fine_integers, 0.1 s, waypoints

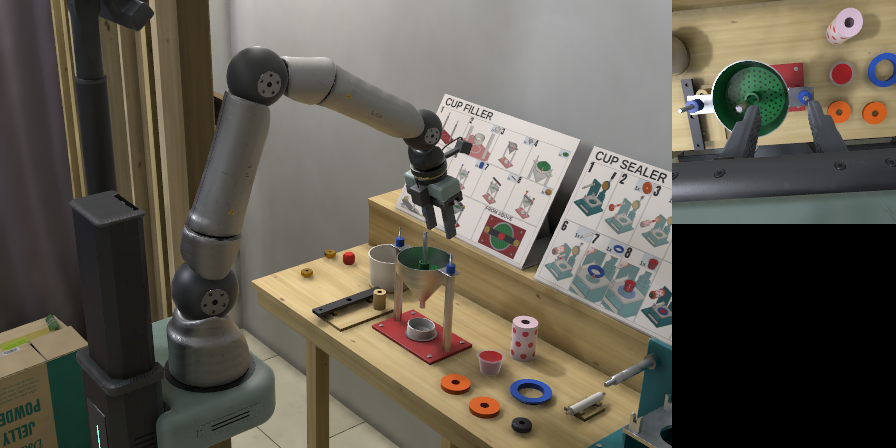R 539 -60 280, 28 0 -96, 1 -100 0, 46. Camera -679 -1346 1075, 55 73 -41, 80 -60 0
53898,-5988,27952,31106,149,4361,4571

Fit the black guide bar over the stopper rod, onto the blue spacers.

53544,-3356,28499,31077,7,4587,4606
